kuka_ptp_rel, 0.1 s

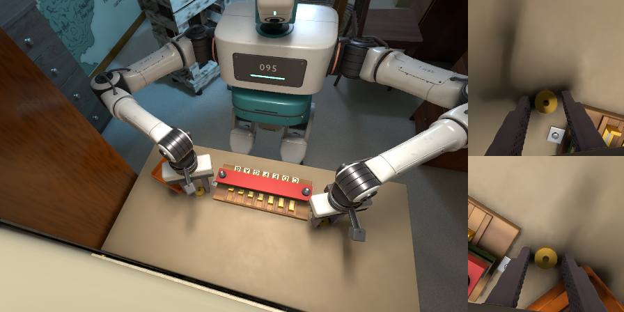R joints 92 38 -88 102 -87 93 -140, 453 -155 20, -1 0 -100, 41 -91 0, 45. L joints 112 46 -115 102 -76 79 76, 461 229 21, 0 0 -100, 41 -91 0, 45. Torso joints 249. Base. Camera 704 79 715, -49 -19 -85, -25 97 -7

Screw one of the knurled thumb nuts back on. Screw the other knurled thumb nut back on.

R: PTP_REL {A1 -0.16, A2 0.00, A3 -0.08, A4 0.00, A5 -0.15, A6 -0.15, A7 0.00}
L: PTP_REL {A1 -0.19, A2 -0.03, A3 -0.06, A4 0.00, A5 -0.15, A6 -0.17, A7 0.05}
